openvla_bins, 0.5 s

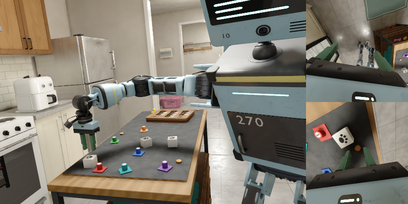R -289 206 1029, 9 98 19, -91 1 42, 38. L 327 -5 344, 10 98 19, -70 -7 72, 110. Base. Camera 1275, -10 -98 -18

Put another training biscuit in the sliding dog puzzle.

128 128 128 128 128 128 88 128 128 128 128 128 128 255 126 127 128
